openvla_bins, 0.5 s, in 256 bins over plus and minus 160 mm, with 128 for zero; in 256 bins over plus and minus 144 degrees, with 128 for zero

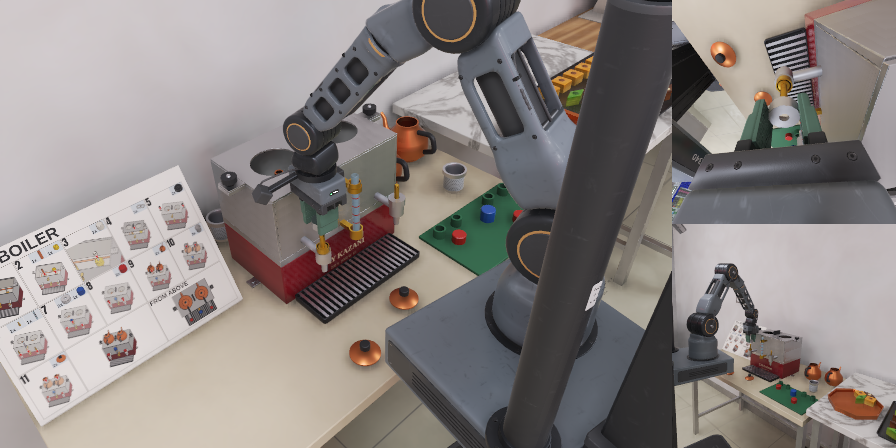R -28 -8 1040, 5 77 63, -61 -48 63, 33. Base. Camera 1604, -5 -77 -63

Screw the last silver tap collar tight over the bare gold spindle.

127 129 129 128 128 128 0 128 128 128
